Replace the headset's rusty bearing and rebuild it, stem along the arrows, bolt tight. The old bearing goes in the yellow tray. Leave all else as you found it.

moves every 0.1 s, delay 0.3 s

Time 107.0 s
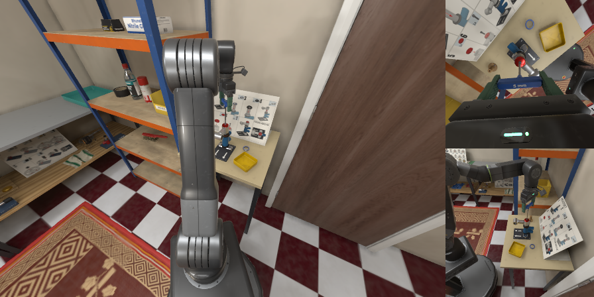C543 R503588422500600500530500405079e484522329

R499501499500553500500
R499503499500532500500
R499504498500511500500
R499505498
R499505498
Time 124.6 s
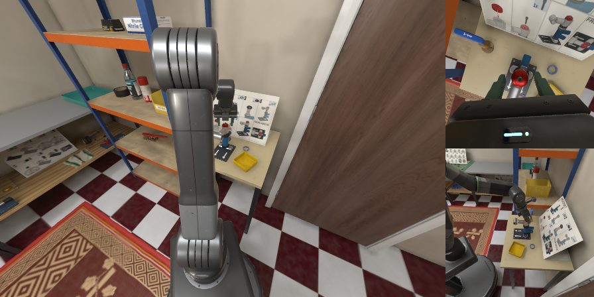C543 R503614423500594534600501498058e484518319

hold
hold
hold
hold
hold
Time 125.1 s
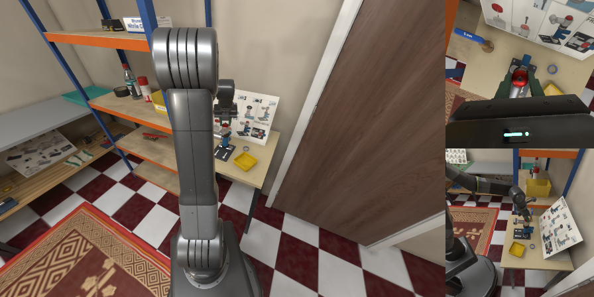C543 R503614423500594534600501498034e484518319

R499488499
R502478498
R514486495500503500500
R528500494500506500500
R538514493500508499500
R544524491500509499500
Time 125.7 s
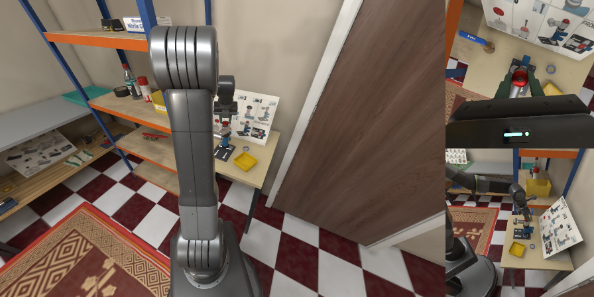C543 R503609423500594534600501498034e484517317

R545528490500510500500
R545528490500510500500
R545528490500509499500
R546527491500509499500
R544528491500510499500
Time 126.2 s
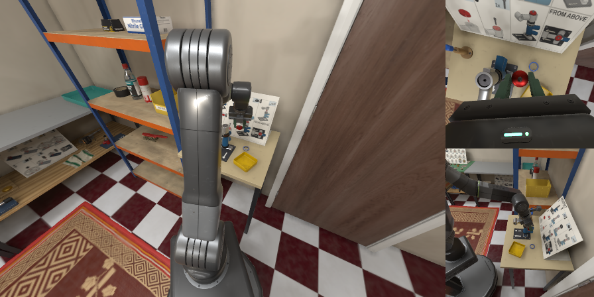C543 R525617419505594534598501483034e490519321

R542530491501509499500
R535534492501507500500
R527538493500506500500
R517541495500504499500
R509541497500502499500
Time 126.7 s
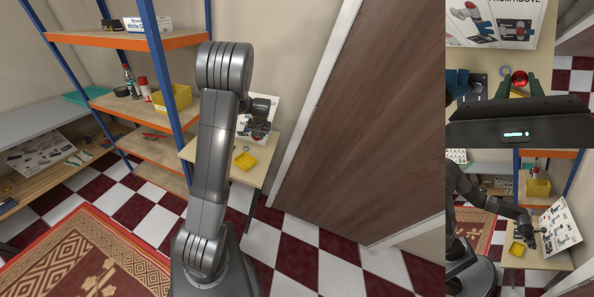C543 R550633415512594532594500466034e501524330

R504532498
R500521499
R499511499
R499505499500500500524
hold
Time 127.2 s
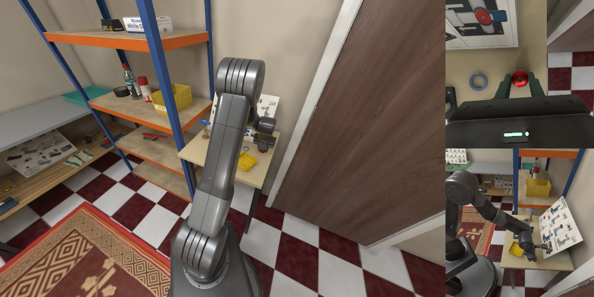C543 R559654413514594531591500460034e509532341

hold
hold
hold
hold
hold
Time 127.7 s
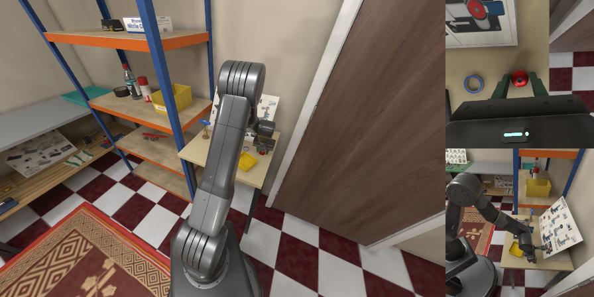C543 R559657413514594531591500460054e510534343

hold
R499483498
R498466499
R496457499
R492456500
R487456501500501500500
R482457502
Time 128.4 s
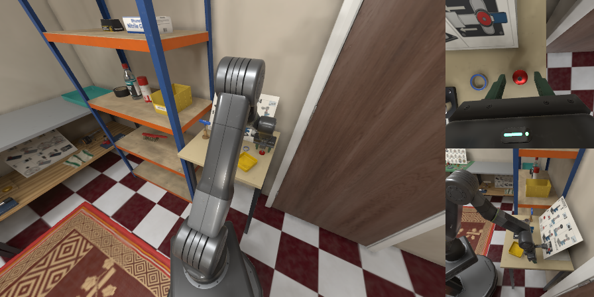C543 R559649413514594531591500460058e508531339

R476460503
R469464504499501501508
R463470505
R459474506499501500500
R456479506499501501500
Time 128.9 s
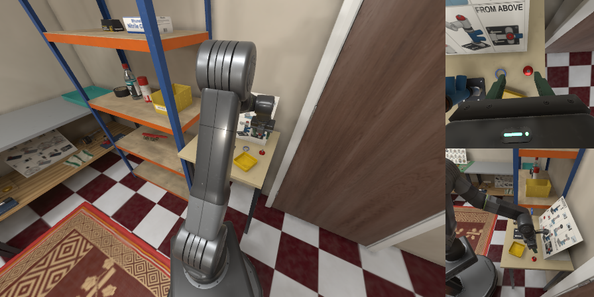C543 R551625414514594531591500459058e499522326

R454482506499501501500
R452484507499501501500
R452485507499500501500
R453486506499500501500
R457489505499501501500
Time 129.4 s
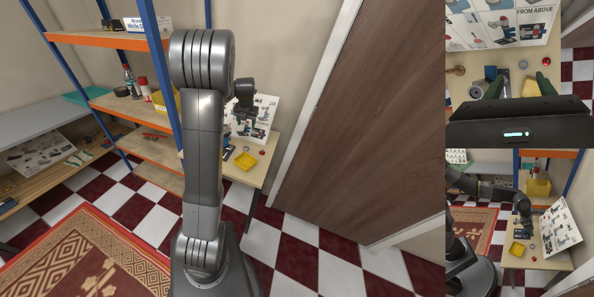C543 R528611418514595529590500457066e490518320

R469499504
R482508502
R493508500499500500500
hold
R499500499
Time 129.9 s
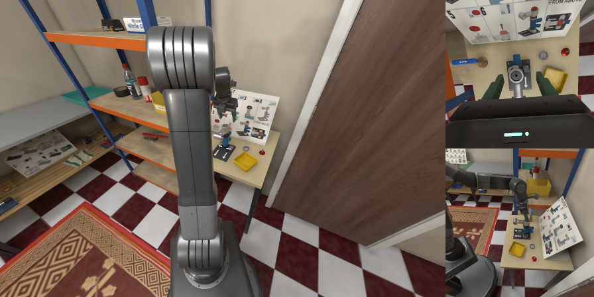C543 R505605422513595527589500455066e483517319

hold
R499502498
R499511498501500500500
R499521498
R499525499
R500524499501500500500
